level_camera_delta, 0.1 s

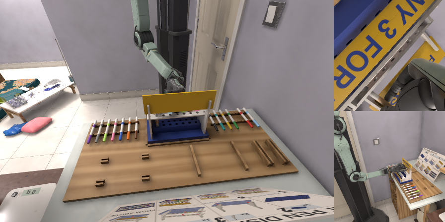R -37 326 454, -70 -18 -69, 71 -10 -69, 2, tips 19 41 149, 21 71 150, 8 53 77, -13 50 69. Base. Camera 489, -1 62 79, 100 1 0

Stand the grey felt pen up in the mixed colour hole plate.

R509494510502500499501t500500500i499502500m500501502r500500503 B500500500
